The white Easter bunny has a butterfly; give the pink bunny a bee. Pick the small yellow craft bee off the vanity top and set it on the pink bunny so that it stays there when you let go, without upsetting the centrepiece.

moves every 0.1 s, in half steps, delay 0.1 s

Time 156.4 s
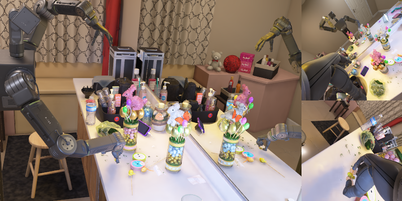C521 R480740627523597507469500595017t514518590i514560591m506536560r492534553l482533548e426684555 L446598684500600500405500470081t513510603i518411604m503410605r489410602l476412586e359566717

R502454499500504504500i500500499l500500501
R503436501499508507500
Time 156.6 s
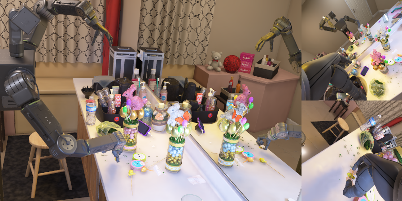C521 R481738627522597507470500595018t514518591i514560592m506536560r492534554l482533548e426683554 L446598684500600500405500470081t513510603i518411604m503410605r489410602l476412586e359566717

R507418501500510509500m500500501
R514404502500512509500i500498501
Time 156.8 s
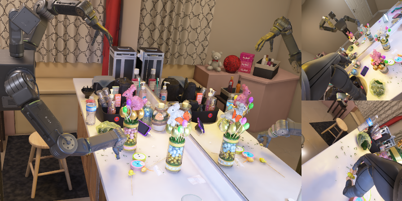C521 R481733627520598506472500596018t514518590i514560591m506536560r492534554l482533549e427682553 L446598684500600500405500470081t513510603i518411604m503411605r489410602l476412586e359566717

R521390503499512512500
R529380504500514513500i500498500e549444497
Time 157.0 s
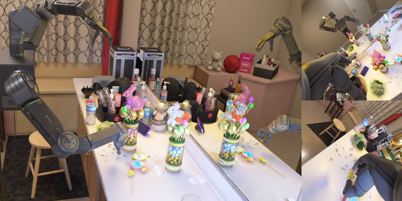C521 R482725627518598505475499597017t514518590i514560591m506536561r492534554l482533549e429680552 L446598684500600500405500470081t513510603i518411604m503411605r489410602l476412586e359566717

R534374506500516513500i500500499e561422493
R537374507500516513500e565406492
